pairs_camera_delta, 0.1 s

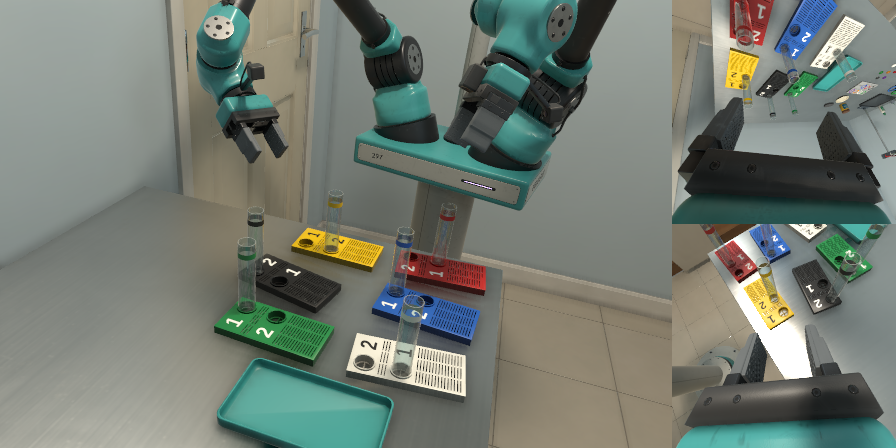R -124 -133 923, 49 84 -22, -71 24 -66, 50. L 193 -128 759, -48 86 17, 1 21 -98, 91. Camera 484, 8 -88 -47

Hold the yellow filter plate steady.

R: position x=+12 y=+26 z=-9 rotation rx=+0.7 ry=-6.9 rz=-6.0 | L: position x=-14 y=+9 z=+10 rotation rx=+11.2 ry=-13.1 rz=-3.4
